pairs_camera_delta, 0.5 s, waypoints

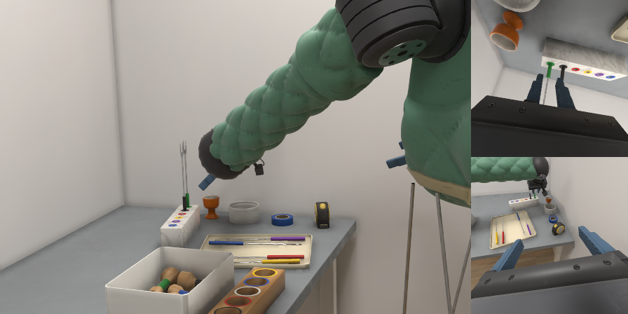R 410 -8 1977, -78 29 55, 43 -40 81, 110. L -85 75 2185, -67 69 26, -17 20 -96, 26. Camera 634, -4 -98 -20

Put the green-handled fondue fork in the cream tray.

R: position x=+0 y=+0 z=+0 rotation rx=+0.1 ry=+0.0 rz=+0.0 | L: position x=-44 y=+40 z=+15 rotation rx=-0.1 ry=-0.5 rz=-0.1
